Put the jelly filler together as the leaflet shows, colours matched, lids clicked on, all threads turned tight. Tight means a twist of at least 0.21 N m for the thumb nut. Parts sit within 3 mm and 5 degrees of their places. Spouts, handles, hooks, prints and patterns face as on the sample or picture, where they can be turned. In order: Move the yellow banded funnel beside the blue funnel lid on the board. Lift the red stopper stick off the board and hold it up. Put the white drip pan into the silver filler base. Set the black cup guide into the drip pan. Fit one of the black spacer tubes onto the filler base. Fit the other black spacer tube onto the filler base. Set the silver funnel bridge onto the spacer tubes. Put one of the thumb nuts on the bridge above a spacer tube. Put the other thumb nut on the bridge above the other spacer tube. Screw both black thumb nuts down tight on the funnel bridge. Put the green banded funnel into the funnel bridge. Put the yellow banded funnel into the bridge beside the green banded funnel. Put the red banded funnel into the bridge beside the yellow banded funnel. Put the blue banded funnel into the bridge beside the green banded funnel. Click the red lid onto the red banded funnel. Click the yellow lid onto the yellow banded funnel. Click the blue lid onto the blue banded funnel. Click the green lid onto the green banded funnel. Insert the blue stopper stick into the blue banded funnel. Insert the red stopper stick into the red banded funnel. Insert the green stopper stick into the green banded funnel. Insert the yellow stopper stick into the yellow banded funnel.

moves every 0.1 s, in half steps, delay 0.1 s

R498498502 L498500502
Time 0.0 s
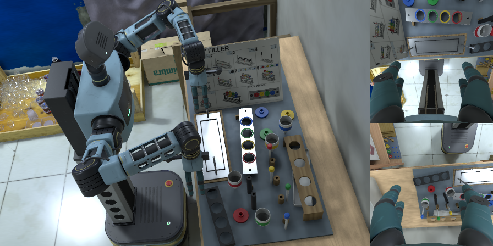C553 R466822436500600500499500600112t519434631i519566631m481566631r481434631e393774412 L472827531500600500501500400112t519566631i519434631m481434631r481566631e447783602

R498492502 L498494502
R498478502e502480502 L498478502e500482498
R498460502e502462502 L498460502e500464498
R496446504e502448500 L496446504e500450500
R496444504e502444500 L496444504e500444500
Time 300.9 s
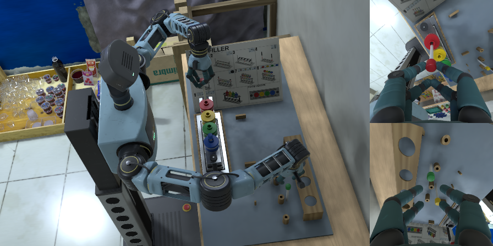C553 R544863454493598520405500467031t518477631i519524631m481524631r481476631e482794405 L472825542491598481590500456013t519514630i519485631m481494628r481505628e437802610

hold
hold
L500508498502500502500
L500518496
L502526496502500504500
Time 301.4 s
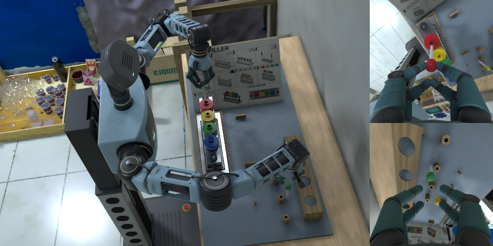C553 R544863454493598520405500467031t518477631i519524631m481524631r481476631e482794405 L472826542490598482590501456013t519514630i519485631m481494628r481505628e437802610

L500528498
L500522498
L498516498
hold
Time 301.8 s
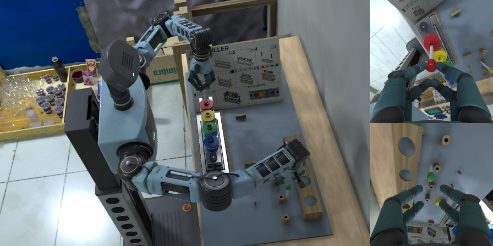C553 R544863454493598520405500467031t518477631i519524631m481524631r481476631e482794404 L472830541489598482590502456013t519514630i519485631m481494628r481505628e437804610

L498504500
Li500525488m500513493r500487493
hold
hold
L498512500
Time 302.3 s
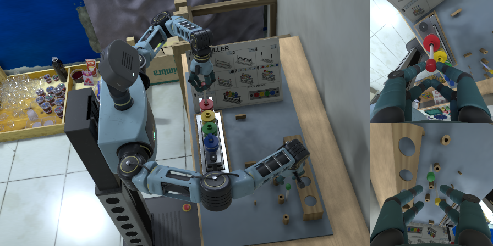C553 R544863454493598520405500467031t518477631i519524631m481524631r481476631e482794405 L472830542489598482590502456013t519514630i519485631m481494628r481505628e437804610

L498526500
L498552500
L498574500
L498584500
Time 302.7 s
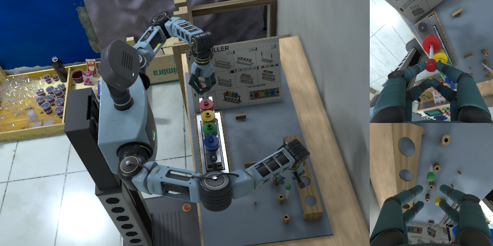C553 R544863454493598520405500467031t518477631i519524631m481524631r481476631e482794405 L472837542489598482590502456013t519514630i519485631m481494628r481505628e435806610

L498584500
L496570500
L496554500
L498536500
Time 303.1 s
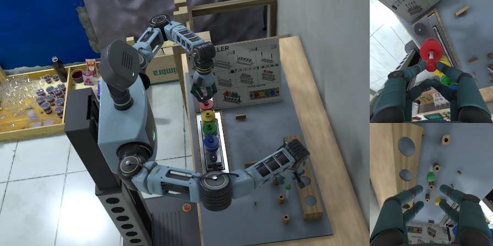C553 R544863454493598520405500467031t518477631i519524631m481524631r481476631e482794405 L472849542488598482590502456013t519514630i519485631m481494628r481505628e432809611

L498522500
L498512498
hold
hold
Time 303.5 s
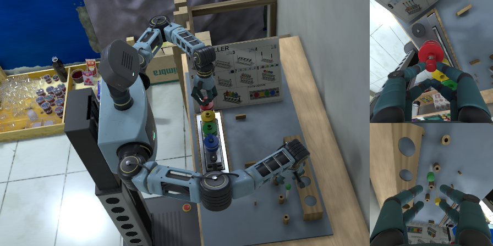C553 R544863454493598520405500467031t518477631i519524631m481524631r481476631e482794405 L472852542489598482590502456013t519514630i519485631m481494628r481505628e432810611

hold
hold
R498510498 Lt500493498i500513495m500507497r500493497
R498522498 Lt499500500i500499500m500499500r500499500
R498538498 Lt500502500i500498500m500498500r500502500
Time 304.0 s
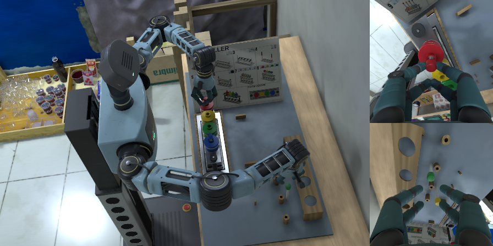C553 R544864454493598520405500467031t518477631i519524631m481524631r481476631e482795405 L472852542489598482590502456014t519515631i519485631m481494628r481506628e432810611

R498550498500498500500 Lt500504500i500496500m500496500r500504500
R498548496 Lt500507500i500494500m500491501r500511501
R500542498 Lt500507500i500494500m500489502r500512502
R498528498 Lt500504500i500497500m500490502r500511502
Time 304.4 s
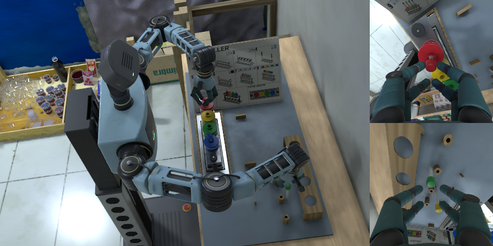C553 R544872453493598520406500467031t518477631i519524631m481524631r481476631e483799406 L472852542489598482590502456027t519522631i519478631m481486629r481514629e432810611

R498520498 Lt500501500m500493502r500508502
R498510498500500498500 Lm500495501
hold
hold
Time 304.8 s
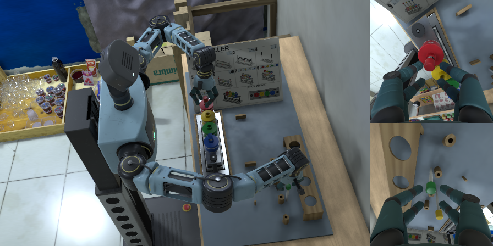C553 R544874453493598520406500467031t518477631i519524631m481524631r481476631e483800406 L472852542489598482590502456030t519523631i519477631m481479631r481521631e432810611

Rt500505500i500493499m500494500r500505500
Rt500511500i500488499m500488500r500511500
Rt500504500i500496499m500496500r500504500 Lr500501500
Rt500503499i500493498m500494498r500507498
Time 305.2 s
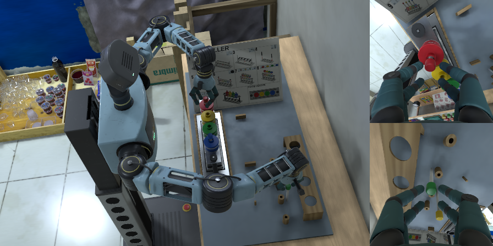C553 R544874453493598520406500467018t518483631i519517631m481517631r481482631e483800406 L472852542489598482590502456029t519523631i519477631m481478631r481522631e432810611

Rt500505497i500489496m500491496r500509496
Rt500507497i500488496m500490496r500510496
Ri500490497r500507498
hold
